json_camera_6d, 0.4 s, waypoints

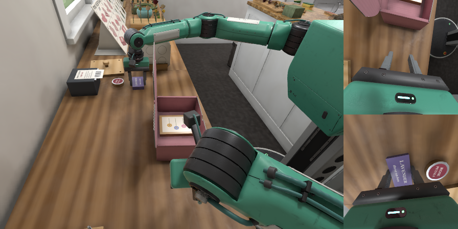R -165 -156 905, -6 75 66, -98 7 -16, 54. L 47 146 426, -6 40 91, 100 -2 7, 44. Base. Camera 1310, 5 -74 -67
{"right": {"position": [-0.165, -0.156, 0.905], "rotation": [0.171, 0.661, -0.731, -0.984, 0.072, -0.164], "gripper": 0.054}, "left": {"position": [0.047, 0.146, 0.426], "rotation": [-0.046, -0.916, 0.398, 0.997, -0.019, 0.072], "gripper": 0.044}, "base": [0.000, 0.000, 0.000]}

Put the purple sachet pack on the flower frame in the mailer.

{"right": {"position": [-0.163, -0.181, 0.882], "rotation": [0.165, 0.660, -0.733, -0.985, 0.067, -0.161], "gripper": 0.043}, "left": {"position": [0.047, 0.146, 0.426], "rotation": [-0.047, -0.916, 0.398, 0.997, -0.019, 0.072], "gripper": 0.044}, "base": [0.000, 0.000, 0.000]}
